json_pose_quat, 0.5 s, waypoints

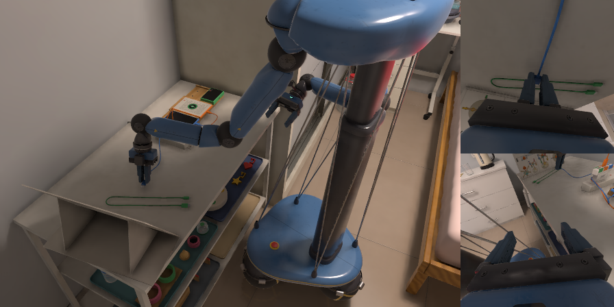R 233 -17 111, 6 91 -41, 100 -6 0, 92. L 452 551 50, -16 27 -95, -87 -49 0, 15. Base. Camera -438 1085 1054, 48 -57 -67, -77 -64 -1
{"right": {"position": [0.233, -0.017, 0.111], "rotation": [0.373, -0.612, -0.575, -0.396], "gripper": 0.092}, "left": {"position": [0.452, 0.551, 0.050], "rotation": [0.079, -0.851, 0.501, 0.139], "gripper": 0.015}, "base": [0.000, 0.000, 0.000]}

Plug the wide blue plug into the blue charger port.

{"right": {"position": [0.234, -0.017, 0.112]}, "left": {"position": [0.528, 0.451, 0.083], "rotation": [-0.136, -0.800, 0.553, -0.186], "gripper": 0.000}}
